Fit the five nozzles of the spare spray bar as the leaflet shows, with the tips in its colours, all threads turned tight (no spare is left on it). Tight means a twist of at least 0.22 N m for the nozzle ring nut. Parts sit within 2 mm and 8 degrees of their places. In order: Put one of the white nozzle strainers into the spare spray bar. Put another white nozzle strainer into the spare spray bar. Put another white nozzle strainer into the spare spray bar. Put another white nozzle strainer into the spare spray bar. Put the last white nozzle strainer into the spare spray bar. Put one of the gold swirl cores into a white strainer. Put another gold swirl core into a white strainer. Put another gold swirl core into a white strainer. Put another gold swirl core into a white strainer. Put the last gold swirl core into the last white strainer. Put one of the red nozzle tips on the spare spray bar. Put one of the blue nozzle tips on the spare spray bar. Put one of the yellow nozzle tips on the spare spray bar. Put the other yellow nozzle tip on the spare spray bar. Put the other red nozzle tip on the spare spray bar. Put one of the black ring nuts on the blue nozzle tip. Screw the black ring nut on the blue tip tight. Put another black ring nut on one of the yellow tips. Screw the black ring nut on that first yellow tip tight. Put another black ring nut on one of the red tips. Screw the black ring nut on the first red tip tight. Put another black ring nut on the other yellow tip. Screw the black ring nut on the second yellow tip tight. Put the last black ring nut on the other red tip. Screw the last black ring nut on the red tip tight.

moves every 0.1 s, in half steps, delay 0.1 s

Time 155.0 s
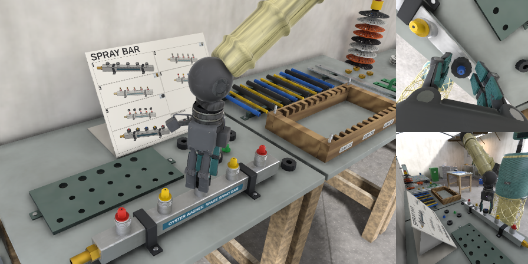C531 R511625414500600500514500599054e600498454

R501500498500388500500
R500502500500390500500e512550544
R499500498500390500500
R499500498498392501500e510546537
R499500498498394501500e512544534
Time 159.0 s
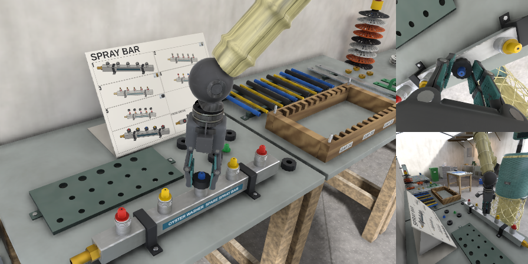C531 R510626414499600500595501469039e590478423

R502498499501616496500
R502498501501576498500
R502498501499528498500
R502498501499506498500
hold
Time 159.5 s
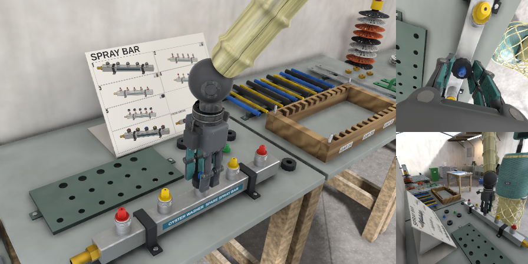C531 R510626414499600500564501423039e585474410

R502498499499500498514
hold
hold
hold
R498500501500494500500
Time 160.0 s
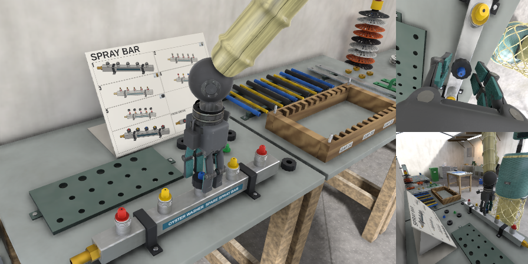C531 R511626414500600500564500423054e586474410

R500500500500458500500e513510540
R500500500500414500500
R501502502500390500500e527530588
R500500500498386501500
R499500498498386501500
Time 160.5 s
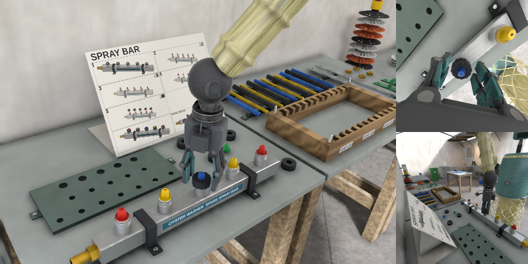C531 R511626414500600500599500487054e591480427

R500500500500386500500e525542582
R500500500500386500500
R500500500500388500500e524550576
R500500500500388500500
R501500498498386501500e521554567
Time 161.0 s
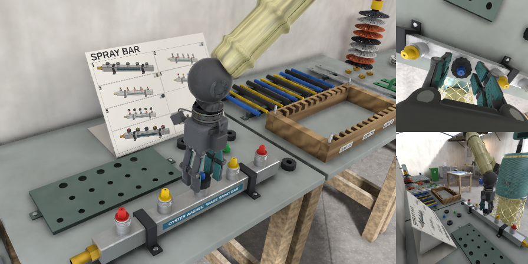C531 R510626414500600500559500581054e597492448

R501500498498386501500e520556563
R500502500500388500500
R500500500500388500500e513550546
R499500498500390500500
R500500500500392500500e511548539
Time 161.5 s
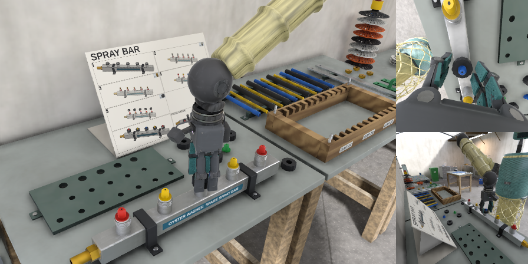C531 R511626414500600500458500591054e602506462

R499500498500394500500
R499500498498392501500e509544533
R499500498498390501500
R500502500500392500500e509540526
R501502498500394500500
